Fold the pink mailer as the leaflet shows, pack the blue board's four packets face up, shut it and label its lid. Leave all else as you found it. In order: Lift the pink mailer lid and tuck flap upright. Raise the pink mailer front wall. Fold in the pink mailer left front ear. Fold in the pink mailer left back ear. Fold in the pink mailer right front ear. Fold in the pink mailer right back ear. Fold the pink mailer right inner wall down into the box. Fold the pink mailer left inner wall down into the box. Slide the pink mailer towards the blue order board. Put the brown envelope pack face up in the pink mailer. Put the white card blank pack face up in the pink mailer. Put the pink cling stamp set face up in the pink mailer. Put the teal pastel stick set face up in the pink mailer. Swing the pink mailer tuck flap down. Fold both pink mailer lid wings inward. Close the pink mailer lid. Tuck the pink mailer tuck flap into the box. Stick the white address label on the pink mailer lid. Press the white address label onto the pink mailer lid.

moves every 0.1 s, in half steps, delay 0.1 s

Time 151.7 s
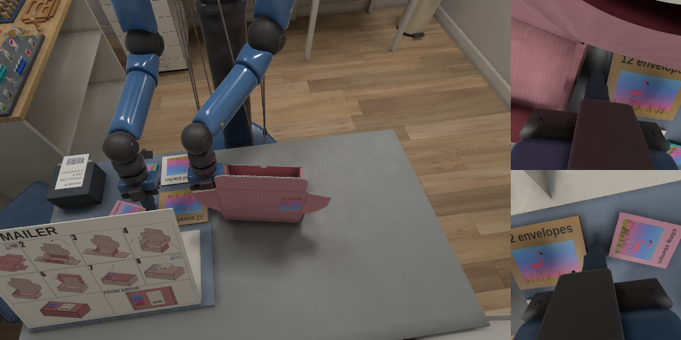C560 R419687326504595470401500487000e419617422 L463687331504595470401500487000e504607412

R513502503 L486502499
R515500503 L487500500
R511498501 L492498499
R508498501 L492496499
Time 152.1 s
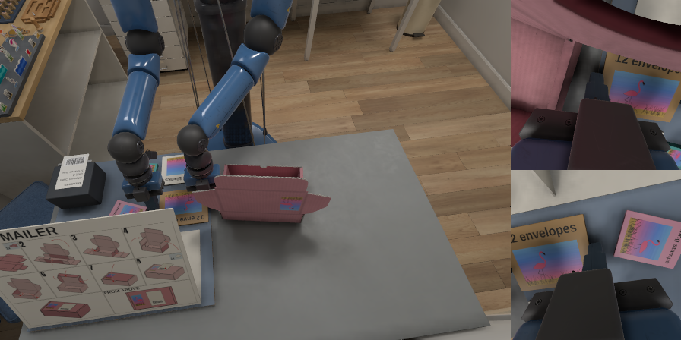C560 R421688326503595469401499487000e420617422 L461688331505595470401501487000e502606411

R507490502 L492488499
R508476504 L493476501
R511458514 L497456513
R519440529500500497500 L505436525
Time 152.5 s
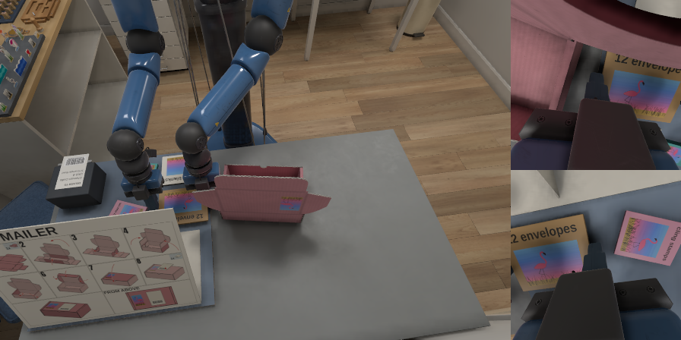C560 R421684326503595469401499487000e420617423 L461684332505595470401501487000e502606412

R531430537 L517428533
R543428540 L529426535
R563434539500502497500 L548430533500504503500
R579442536 L564440527
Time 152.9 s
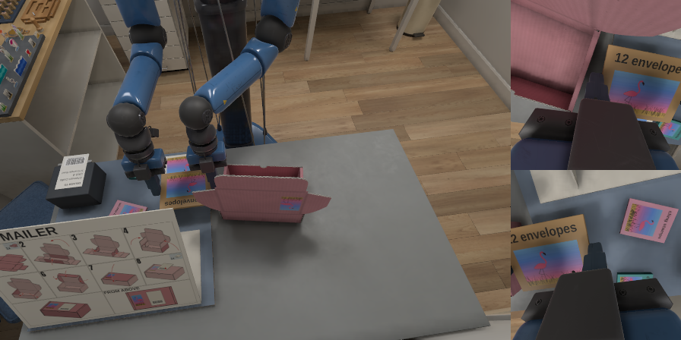C560 R428669334503595469401499488000e420617431 L468669339505595470401501487000e509612421

R592458530502504496500 L579456520500504503500
R600474524502504496500 L588470512500506503500
R606486516500506497500 L593484506500508503500
R607496510500508497500 L595496499500510503500
